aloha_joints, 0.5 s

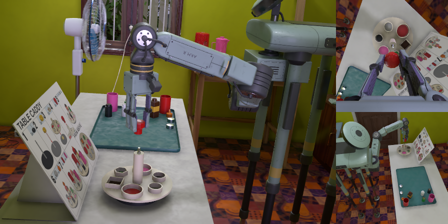R joints -85 113 78 74 70 107 -118, 626 391 1025, 0 -1 -100, 83 56 0, 36. Torso joints 593. Base. Camera 606 1415 1401, -6 -95 -31, -100 4 7
[-1.481, 1.964, 1.364, 1.288, 1.227, 1.864, -2.062, 0.30, 0.593, 0.000, 0.000, 0.000]

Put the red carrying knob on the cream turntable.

[-1.486, 1.968, 1.372, 1.259, 1.238, 1.868, -2.060, 0.00, 0.592, 0.000, 0.000, 0.000]
